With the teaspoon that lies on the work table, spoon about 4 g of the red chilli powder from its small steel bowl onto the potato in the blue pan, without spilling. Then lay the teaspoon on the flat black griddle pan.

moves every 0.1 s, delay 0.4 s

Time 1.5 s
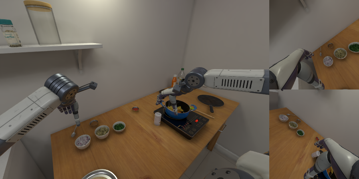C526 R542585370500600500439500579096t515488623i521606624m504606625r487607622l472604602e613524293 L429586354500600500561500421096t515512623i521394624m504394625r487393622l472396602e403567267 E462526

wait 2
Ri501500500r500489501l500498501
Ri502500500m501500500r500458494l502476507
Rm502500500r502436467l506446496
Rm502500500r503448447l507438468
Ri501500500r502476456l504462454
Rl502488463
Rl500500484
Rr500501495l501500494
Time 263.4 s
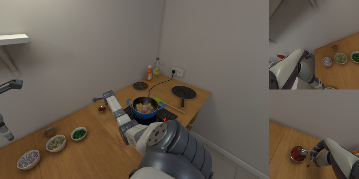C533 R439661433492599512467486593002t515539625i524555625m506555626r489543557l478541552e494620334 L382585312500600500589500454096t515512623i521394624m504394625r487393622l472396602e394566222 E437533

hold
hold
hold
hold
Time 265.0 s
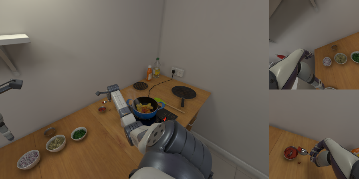C533 R451643431491599513466484593002t515539625i524555625m506555626r489543557l478541552e504624334 L382585312500600500589500454096t515512623i521394624m504394625r487393622l472396602e394566222 E437533

R549478493502498495500
R550479493502498495500
R549480493502499494500
R548483493503499492500
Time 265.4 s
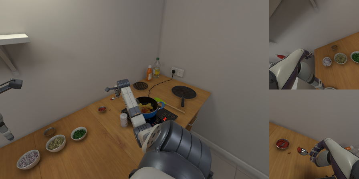C533 R471632428496599515463484592002t515539625i524555625m506555626r489543557l478541552e516626333 L382585312500600500589500454096t515512623i521394624m504394625r487393622l472396602e394566222 E437533

R546486492505498489500
R545489491506498487500
R543491491507498485500
R542494490507498484500
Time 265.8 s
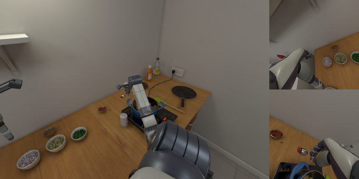C533 R492624425503598519460484590002t515539625i524555625m506555626r489543557l478541552e529626332 L382585312500600500589500454096t515512623i521394624m504394625r487393622l472396602e394566222 E437533

R540496490508498484500
R538497490508498483500
R530497490508499483500
R521497491508499484500
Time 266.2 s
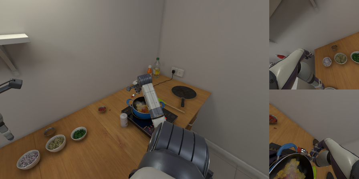C533 R512619422521593528454484587002t515539625i524555625m506555626r489543557l478541552e542627328 L382585312500600500589500454096t515512623i521394624m504394625r487393622l472396602e394566222 E437533

R509498493509499484500
R501498494509499484500
R495498494509500483500
R493499494509500483500
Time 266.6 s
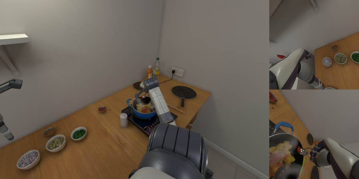C533 R527617418542582540448486584002t515539625i524555625m506555626r489543557l478541552e552628320 L382585312500600500589500454096t515512623i521394624m504394625r487393622l472396602e394566222 E437533

R491500494509499484500
R490501494509499484500
R490501494509500484500
R490502494509500484500
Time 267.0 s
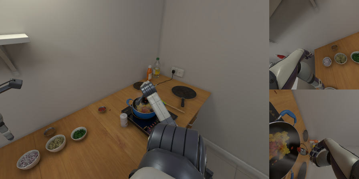C533 R528615415559564550444488582002t515539625i524555625m506555626r489543557l478541552e555628316 L382585312500600500589500454096t515512623i521394624m504394625r487393622l472396602e394566222 E437533

R490503495509499484500
R490503495508499485500
R494502496505500490500
R498501499502500496500
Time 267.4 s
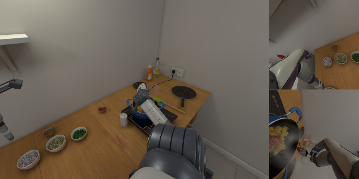C533 R524615413571541557441491580002t515539625i524555625m506555626r489543557l478541552e557629313 L382585312500600500589500454096t515512623i521394624m504394625r487393622l472396602e394566222 E437533

hold
hold
hold
hold
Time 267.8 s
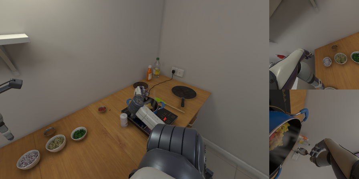C533 R521615411577522560439494579002t515539625i524555625m506555626r489543557l478541552e557629312 L382585312500600500589500454096t515512623i521394624m504394625r487393622l472396602e394566222 E437533

hold
hold
hold
hold
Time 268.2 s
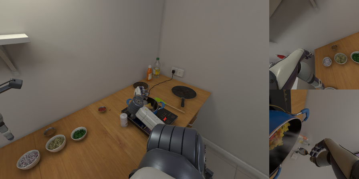C533 R521615412576522561439494579002t515539625i524555625m506555626r489543557l478541552e557629312 L382585312500600500589500454096t515512623i521394624m504394625r487393622l472396602e394566222 E437533

hold
hold
hold
hold
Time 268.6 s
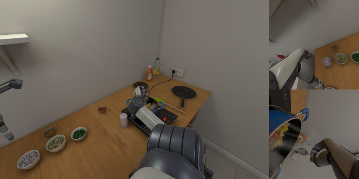C533 R521615412576522561439494579002t515539625i524555625m506555626r489543557l478541552e557629312 L382585312500600500589500454096t515512623i521394624m504394625r487393622l472396602e394566222 E437533

hold
hold
hold
hold
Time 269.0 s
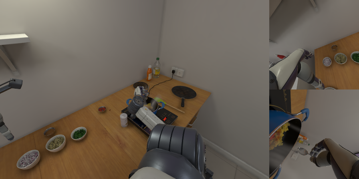C533 R521615412576522561439494579002t515539625i524555625m506555626r489543557l478541552e557629312 L382585312500600500589500454096t515512623i521394624m504394625r487393622l472396602e394566222 E437533

hold
hold
hold
hold
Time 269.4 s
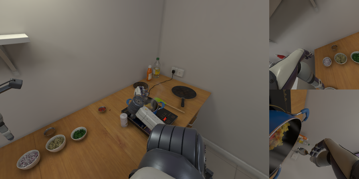C533 R521615412576522561439494579002t515539625i524555625m506555626r489543557l478541552e557629312 L382585312500600500589500454096t515512623i521394624m504394625r487393622l472396602e394566222 E437533

hold
hold
hold
hold
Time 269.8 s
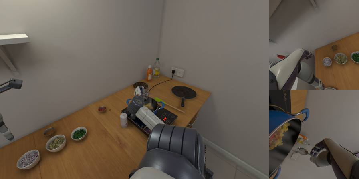C533 R521615412576522561439494579002t515539625i524555625m506555626r489543557l478541552e557629312 L382585312500600500589500454096t515512623i521394624m504394625r487393622l472396602e394566222 E437533

hold
hold
hold
hold
